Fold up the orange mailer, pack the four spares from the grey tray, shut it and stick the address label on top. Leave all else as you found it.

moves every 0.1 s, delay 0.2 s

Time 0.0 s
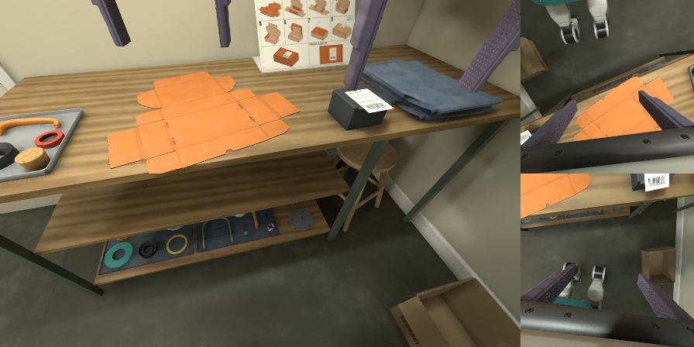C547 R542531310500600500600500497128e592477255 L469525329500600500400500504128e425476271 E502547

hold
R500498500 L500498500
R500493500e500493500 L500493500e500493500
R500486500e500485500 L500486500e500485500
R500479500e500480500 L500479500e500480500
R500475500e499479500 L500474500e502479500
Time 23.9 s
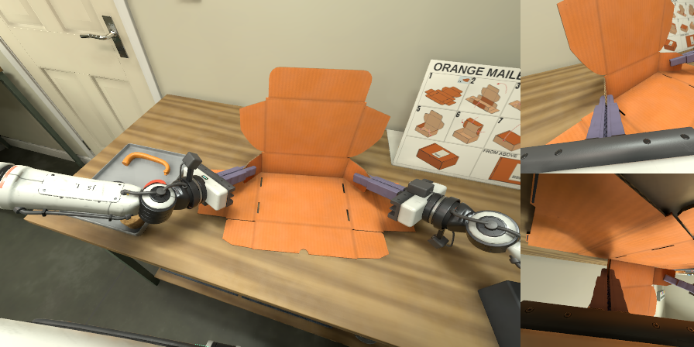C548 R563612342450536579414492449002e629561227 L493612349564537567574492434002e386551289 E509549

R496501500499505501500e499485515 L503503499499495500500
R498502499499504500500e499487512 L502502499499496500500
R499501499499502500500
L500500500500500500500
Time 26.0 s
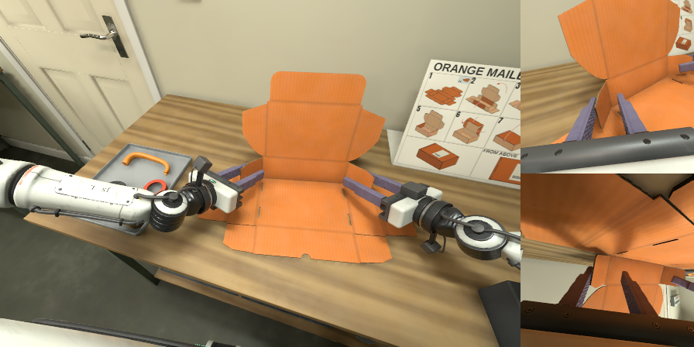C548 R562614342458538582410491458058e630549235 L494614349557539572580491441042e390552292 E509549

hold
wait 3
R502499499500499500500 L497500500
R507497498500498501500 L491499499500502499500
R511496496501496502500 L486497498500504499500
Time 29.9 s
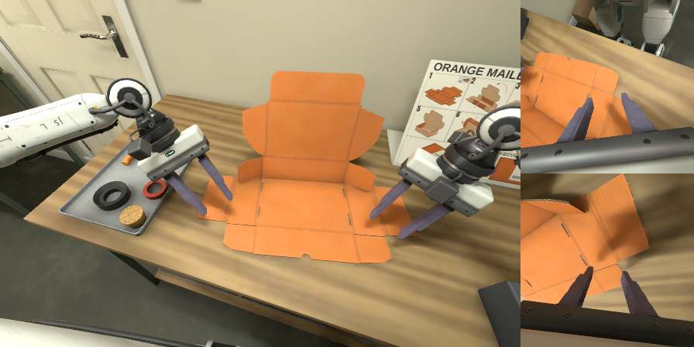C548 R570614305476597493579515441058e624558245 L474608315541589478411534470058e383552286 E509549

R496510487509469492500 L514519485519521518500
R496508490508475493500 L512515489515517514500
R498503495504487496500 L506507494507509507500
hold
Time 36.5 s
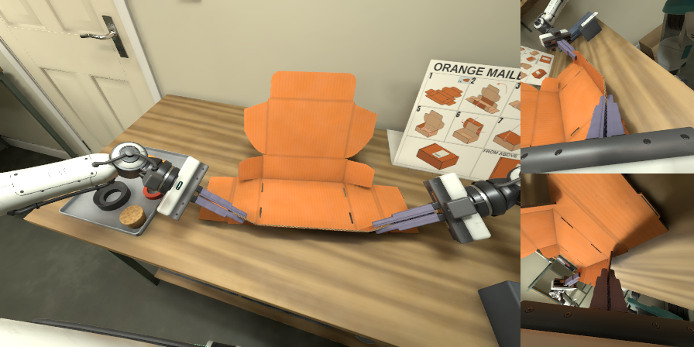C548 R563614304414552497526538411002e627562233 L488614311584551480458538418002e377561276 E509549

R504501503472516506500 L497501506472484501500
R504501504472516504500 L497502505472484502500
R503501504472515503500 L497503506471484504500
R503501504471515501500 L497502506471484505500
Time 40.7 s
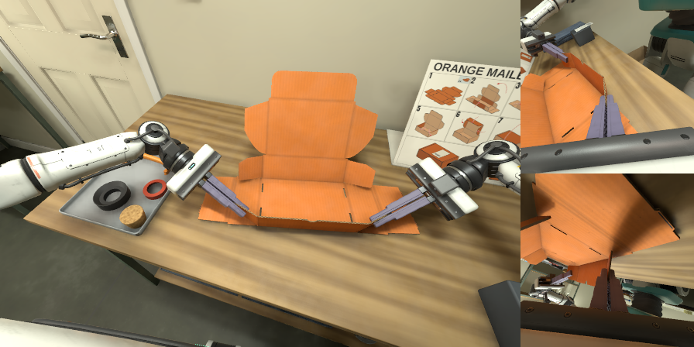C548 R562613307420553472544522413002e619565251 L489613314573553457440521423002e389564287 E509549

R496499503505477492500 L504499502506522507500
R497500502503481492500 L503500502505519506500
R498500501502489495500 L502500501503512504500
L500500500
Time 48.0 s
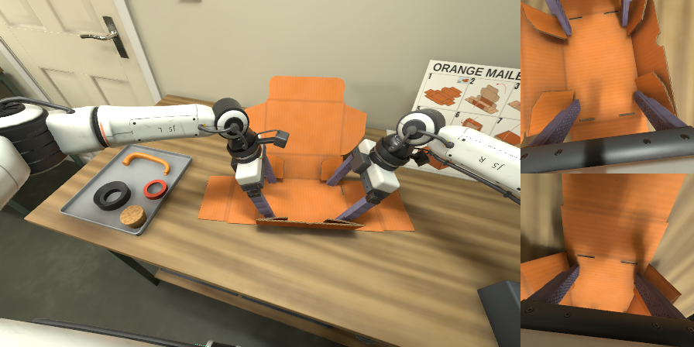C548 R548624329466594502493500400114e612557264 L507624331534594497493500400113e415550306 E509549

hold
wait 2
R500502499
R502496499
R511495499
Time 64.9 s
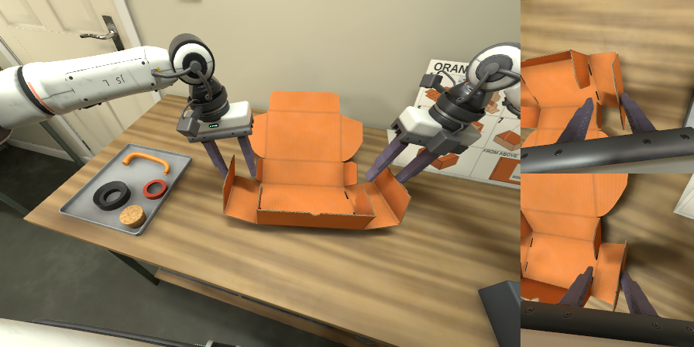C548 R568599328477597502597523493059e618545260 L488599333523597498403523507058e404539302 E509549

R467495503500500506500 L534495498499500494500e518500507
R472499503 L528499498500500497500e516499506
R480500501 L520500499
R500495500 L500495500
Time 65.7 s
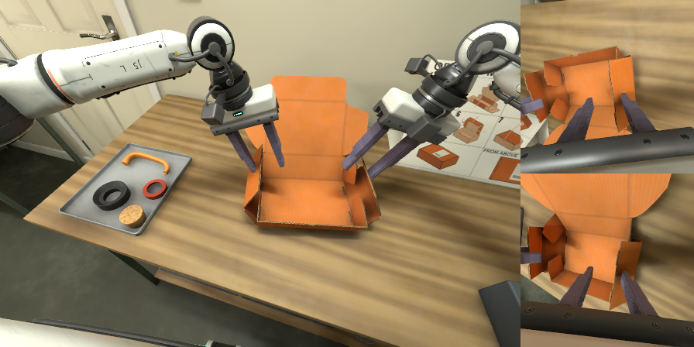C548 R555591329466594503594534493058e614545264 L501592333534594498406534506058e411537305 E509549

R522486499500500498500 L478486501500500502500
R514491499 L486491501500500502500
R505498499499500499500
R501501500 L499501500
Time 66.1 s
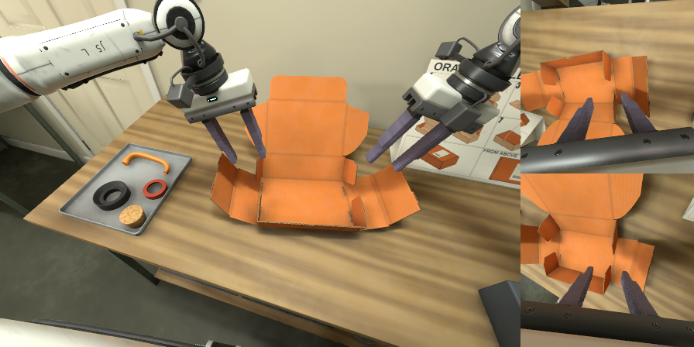C548 R565585328468595503595532493058e617542261 L491585333532595498405532506058e404534302 E509549

hold
hold
hold
R526504504500500486477 L501502501496485501513
R552507508499500474472e495484507 L502504502493470503525
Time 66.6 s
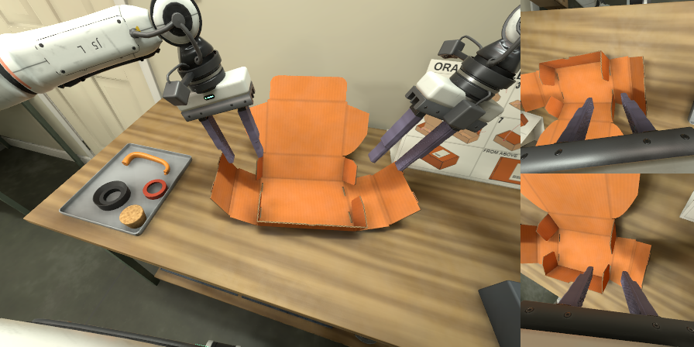C548 R566585328469595502595531493058e617541261 L490585333531595498405531506058e403534302 E509549

R561509506498500478500e499487502 L502505502492465503500
R559512502499500486500 L502505502491464503537
R552518499 L502505502491464503500
R541524498 L501504502491464503515
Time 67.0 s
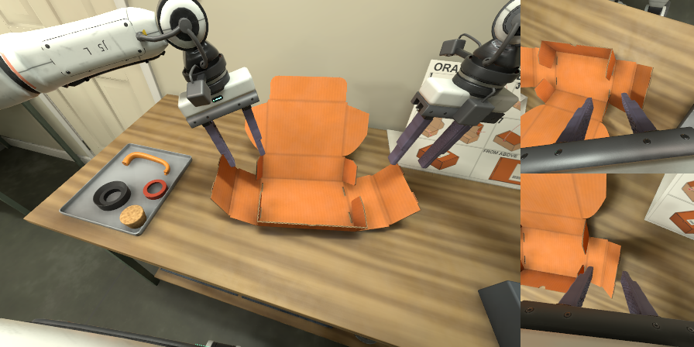C548 R583588330494600500600506493058e616537263 L491587334528596500408527471070e405533302 E509549

R526533498500500499500 L501505502491464503500
R511541500 L501505501491464504513
R502545501 L501505501492464504500
R499543500 L502506501492466503507e509494503
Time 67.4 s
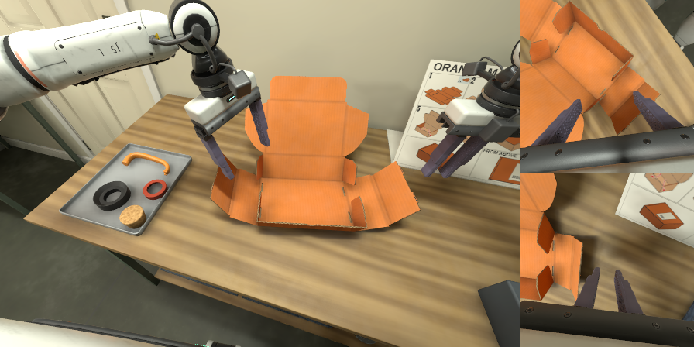C548 R601599329500600500600500493030e620541257 L491589335523597501436516424107e407532304 E509549

R499527500 L503508502493472502500
R499509500 L505510503494478502500
L508514503495486501500
L510517503496494501500
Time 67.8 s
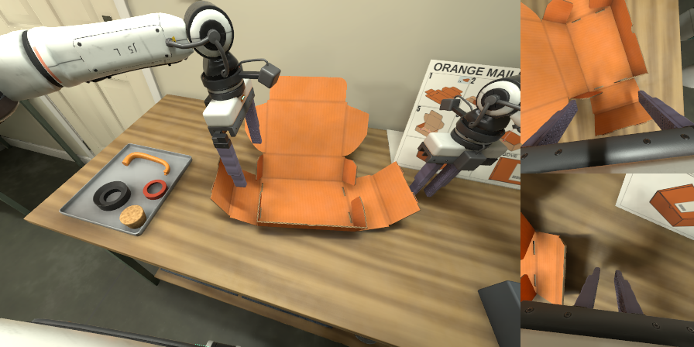C548 R601615329500600500600500493030e620547257 L492592335518598499480503402127e412530305 E509549

L509518503497498500500
L507518502
L504516501
L501514499
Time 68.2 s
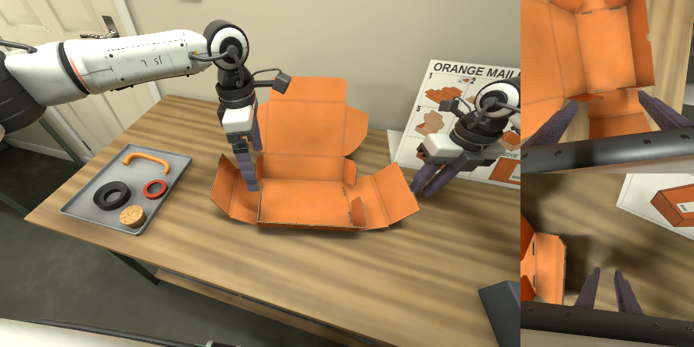C548 R601615329500600500600500493030e620547257 L496599337517598495493496400127e417534307 E509549

L500509495501500500500
L499507491502500500493
L499508490503500500500
L499508491502500500477
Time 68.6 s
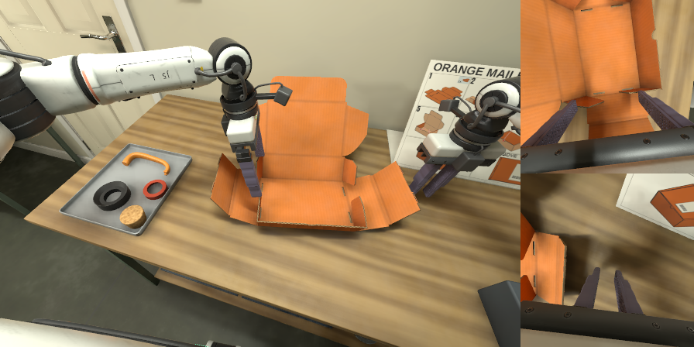C548 R601615329500600500600500493030e620547257 L497604336517598496493497400127e417536307 E509549

L499508494
L499508496499501501473
L499507497
L499506497498500500487
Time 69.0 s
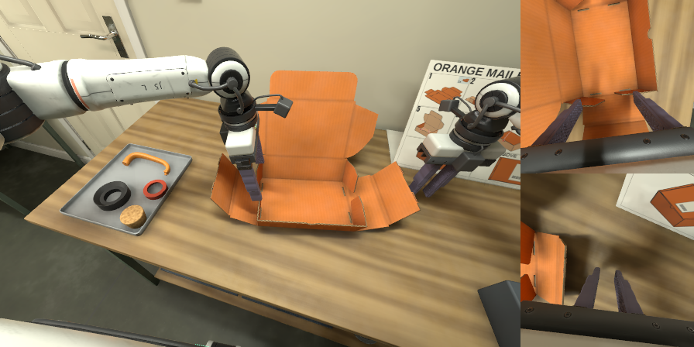C548 R601615329500600500600500493030e620547257 L497605333518598501494503400103e415536307 E509549

L499508496497500500500
L499506498497500501490
L499508498497500501500
L499507498497500500491
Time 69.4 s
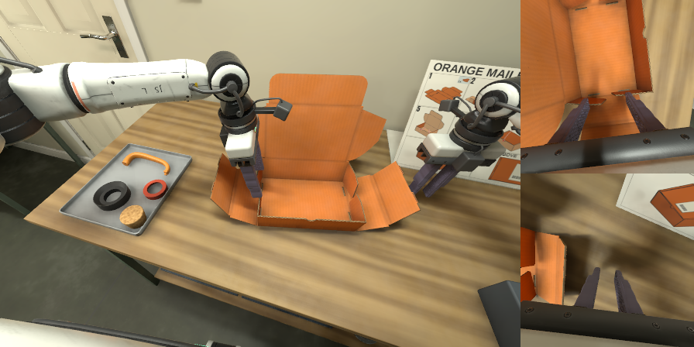C548 R601615329500600500600500493030e620547257 L497607332518598500493501400075e414537306 E509549

L499508498496500500500
L499506498
L499507499498500501500
hold
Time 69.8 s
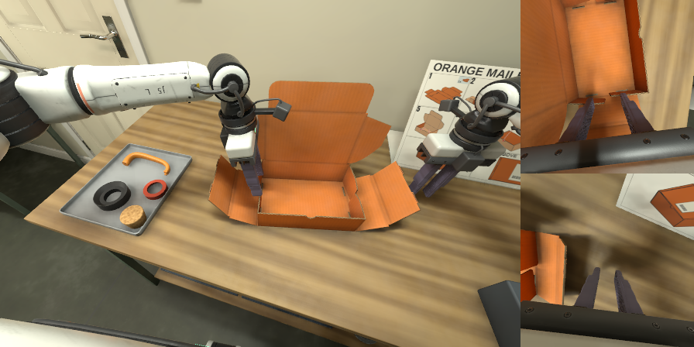C548 R601615329500600500600500493030e620547257 L497608332518598496493497400055e415538307 E509549

L499507499498500501500
hold
hold
hold
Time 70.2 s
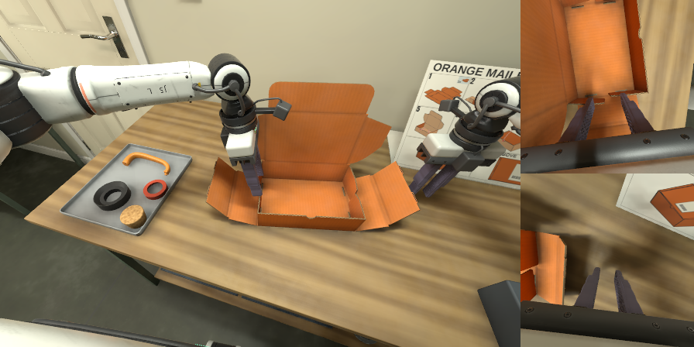C548 R601615330500600500600500493030e620547257 L497608332518598495493496400055e416538307 E509549

hold
hold
R500501502
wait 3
R482499502500500500538
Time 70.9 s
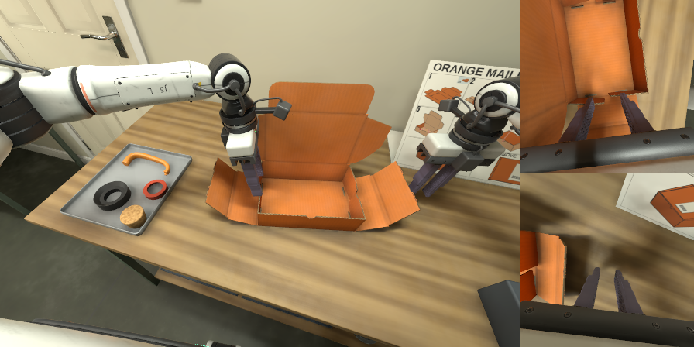C548 R601615330500600500600500493030e620547257 L497608332518598495494496400055e416538307 E509549

R465496503
R462486503
R468477503
R470473502 L499507499
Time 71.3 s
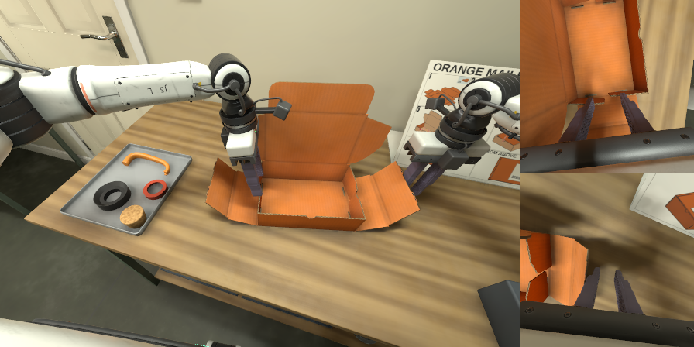C548 R592614330500600500600500493040e618547259 L497608332518598495494496400055e416538307 E509549

R470473502
R467478503
R465484503
R465491503
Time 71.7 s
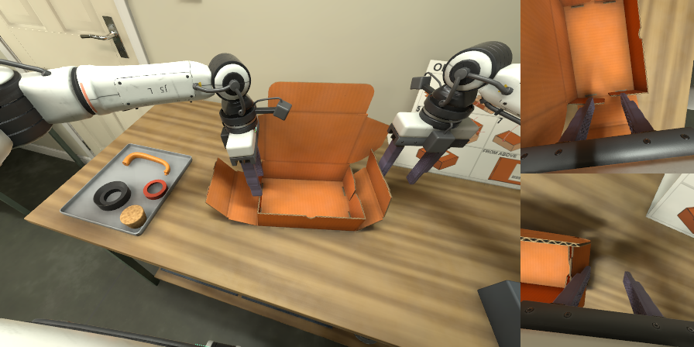C548 R578602331501600501600499493068e614544265 L497608332517598495494496400055e416538307 E509549

R466497503
R470505502
R475511502
R481518502
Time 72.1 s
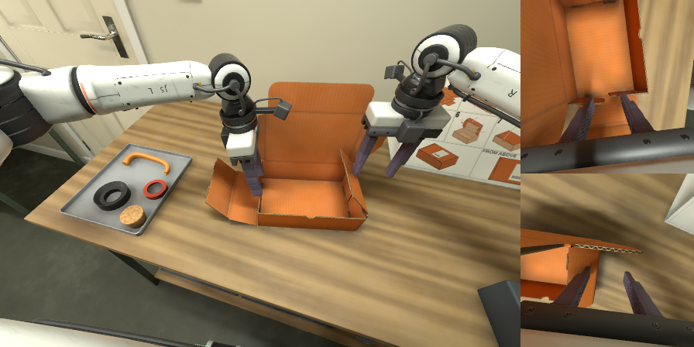C548 R563599332501600500600499493068e608542272 L497608332518598495494496400055e416538307 E509549

R487522502500500501489
R492523501500500500500
R494522501500500499483
R497521501499500497500
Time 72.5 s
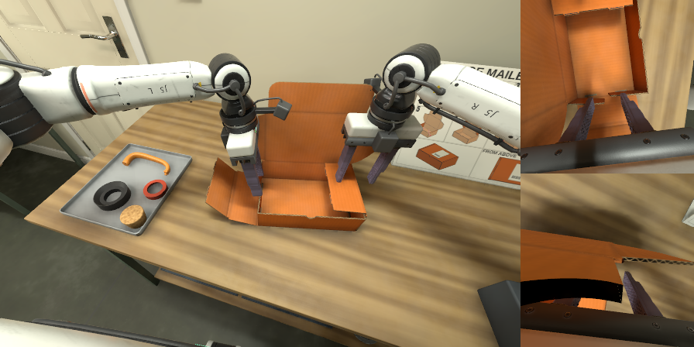C548 R556606333500600500600500493068e604545275 L497608332518598495494496400055e416538307 E509549

R501521501499500495495
R503519501500500493500
R504517500500500491482
R506513500499500491500
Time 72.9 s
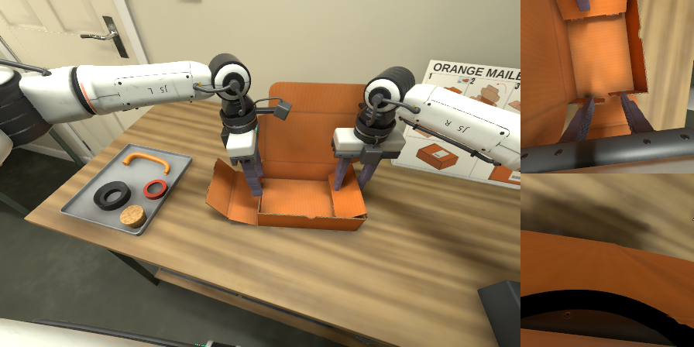C548 R555615333506600500600494493046e601548276 L497608332518598495494496400055e416538307 E509549

R506510500499500493490
R508510500499500494490
R508509500499500494490
R507508500499500496490
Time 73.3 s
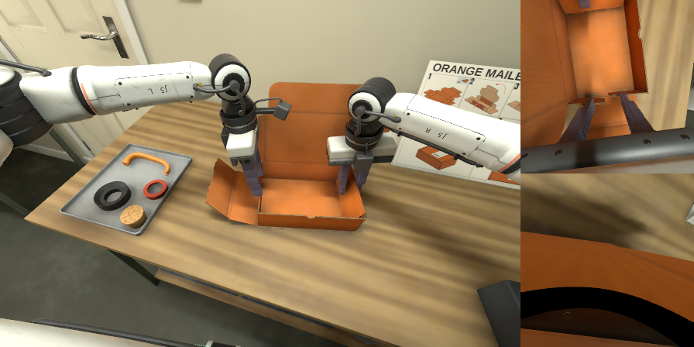C548 R558618333517599499598483493026e598549279 L497608332518598495494496400054e416538307 E509549

R504506500500500498490
R503506500500500498490
R503505500499500498491
R502506500499500502491
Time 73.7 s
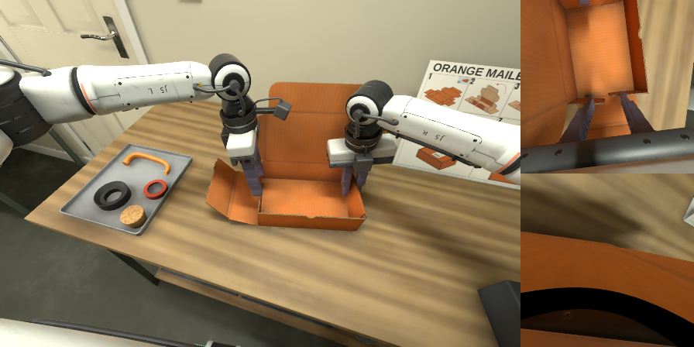C548 R559619333519598499598481493018e597549279 L497608332518598495494496400054e416538307 E509549

R501507500500500505492
R501507500500500506492
R500507500500500506493
R500508500500500506494
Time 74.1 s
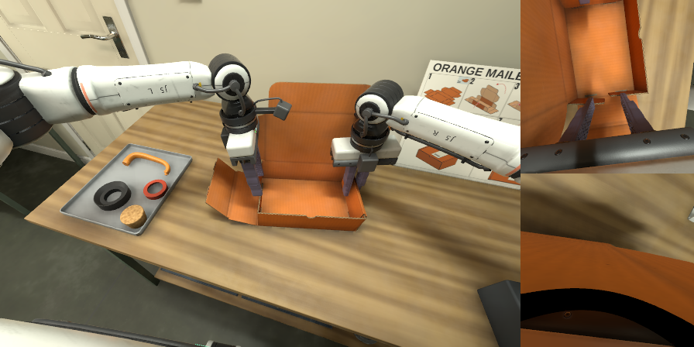C548 R559619333511599500599489493013e600550277 L497608332518598495494496400054e416538307 E509549

R501508500500500506494
R501507500500500503495
R502507500499500500500
hold
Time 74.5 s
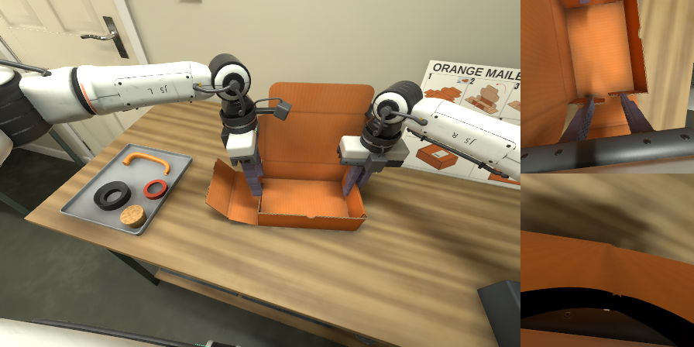C548 R558619333500600501600500493008e604551274 L497608332518598495494496400054e416538307 E509549

hold
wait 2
L501489498500502501500
L506474497503503500486
L522472493511508496500
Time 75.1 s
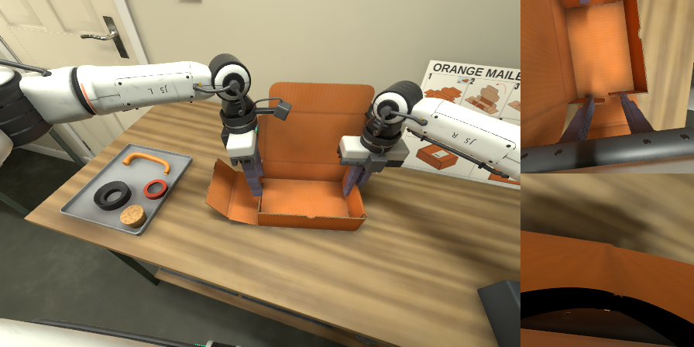C548 R558619333500600501600500493008e604551274 L497608332518598495494496400054e416538307 E509549

L536483488518513494470
L546490484524517492500
L550492483527518491460
L552493482527518491471
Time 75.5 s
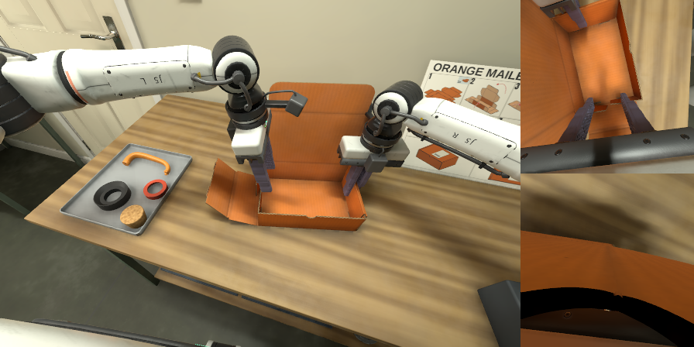C548 R558619333500600501600500493008e604551273 L506598328522597508482512402055e417533307 E509549

L552494482525518491483e529498504
Re500500500 L552497484521516492500
L551500489517512494500
L550507495510507496500
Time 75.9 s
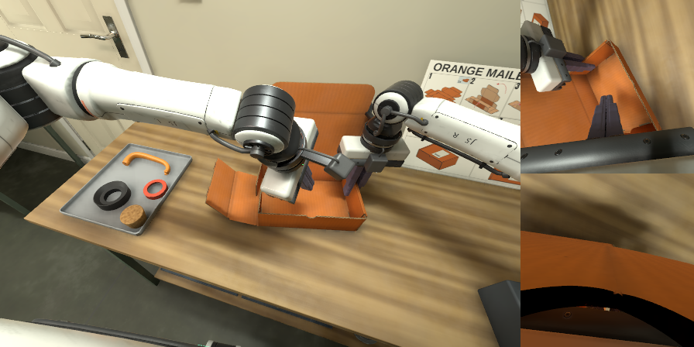C548 R558619333500600501600500494008e604551273 L528594320541584536463551423000e427531309 E509549

L547513499505504498500
L539514503
L529515503
L516513503
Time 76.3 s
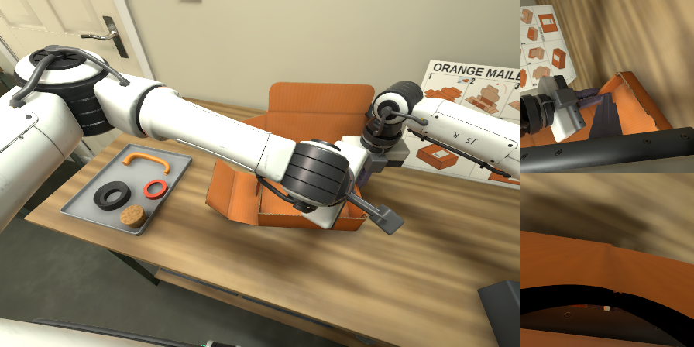C548 R558619333500600501600500493008e604550273 L549597316551574544457566438000e444536310 E509549

L506510502
L501506502
hold
hold
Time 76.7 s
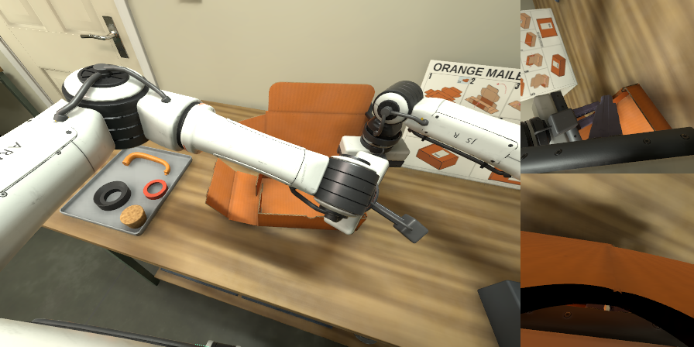C548 R558619333500600501600500494008e604550273 L557602317551574544457567439000e452539309 E509549

hold
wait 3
L500502501
hold
hold
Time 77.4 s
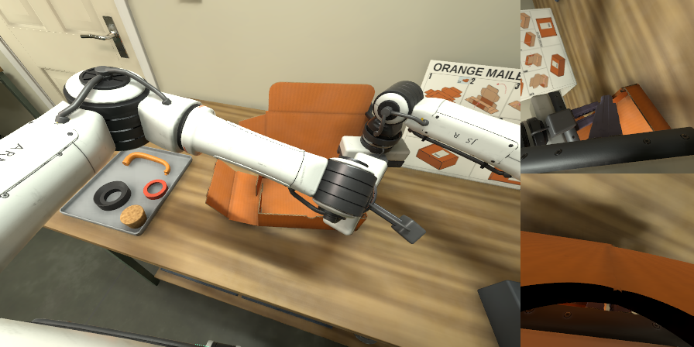C548 R558619333500600501600500494008e605550273 L557603317551574544457567439000e452540309 E509549

hold
R501507500499500500508 L501504501
L501507501
L501508501
L500509502
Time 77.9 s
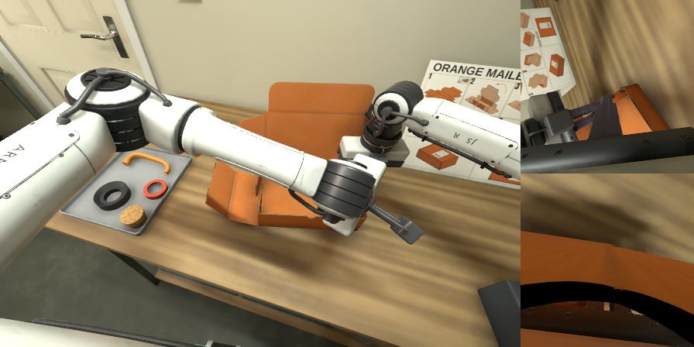C548 R558619333500600501600500494008e605550273 L557604317551574544457566439000e452540309 E509549

R501506499499500500508 L500511502
L500514502
L500517502
L500519502
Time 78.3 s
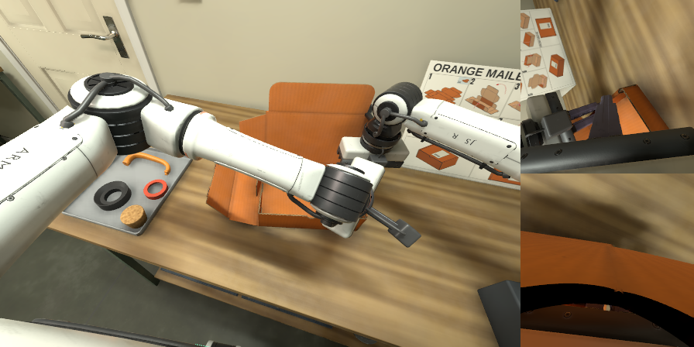C548 R559620333500600501600500494009e605551273 L558605317552573545458567439000e452542309 E509549

L499522502
L499524502
L499527502
L499529502
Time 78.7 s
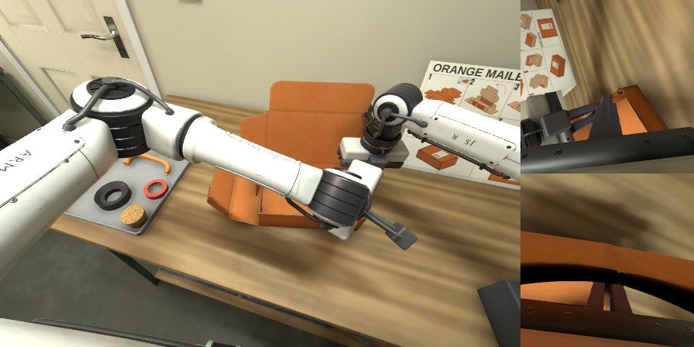C548 R559620333500600501600500494009e605551274 L558606317553571546459569440000e452543309 E509549

L499530502
hold
hold
hold
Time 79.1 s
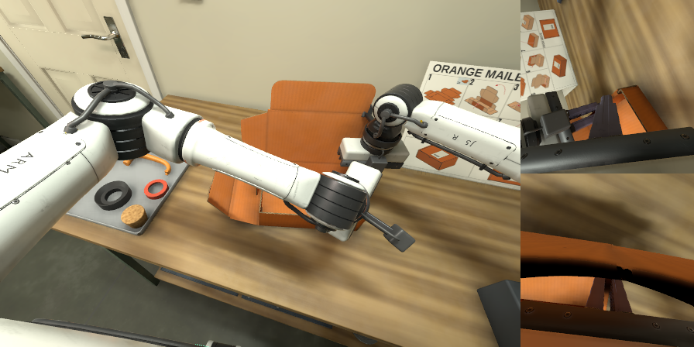C548 R559620334500600501600500494010e605551274 L558606317554570546460570441000e452544309 E509549

hold
hold
hold
hold
